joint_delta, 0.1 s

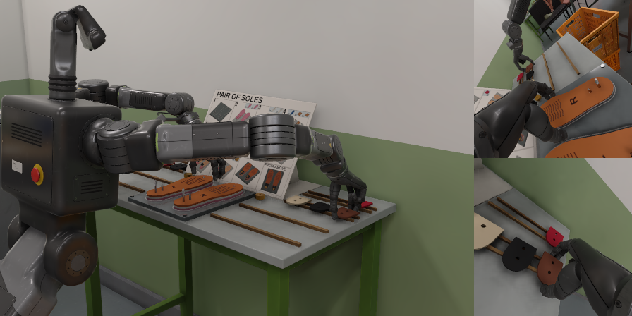R joints 110 59 -121 79 81 -38 33, 615 -428 18, 0 0 -100, 100 -8 0, 62, tips 15 8 124, 23 86 125, 6 86 125, -10 40 65, -21 39 59. L joints 100 26 -93 98 101 -51 -17, 463 -39 84, 3 -1 -100, -9 100 -1, 77, tips 15 -1 124, 24 -92 126, 6 -93 125, -10 -40 66, -21 -39 59. Torso joints 217. Base. Camera -690 -1274 582, 70 67 -26, 69 -72 -1

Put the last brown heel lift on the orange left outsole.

R500500500500500500500484t501516499i500493500m500493499r500500497l501500498 L525576476539471516580499t500499500i500500500m500501500r500500500l500500500 B500500500
